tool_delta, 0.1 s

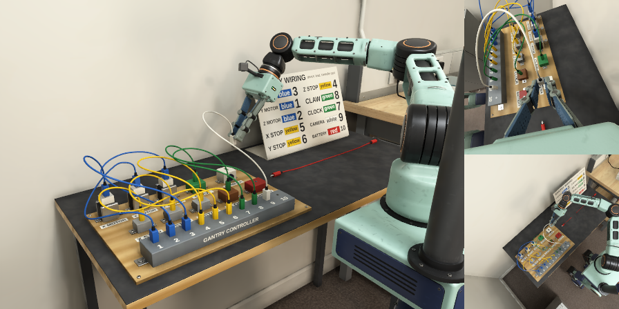R 13 363 1076, -48 79 -38, -60 3 80, 16. Base. Camera 514, 0 37 93, 100 1 0

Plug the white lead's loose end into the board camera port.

R487511542499500500484 B500500500
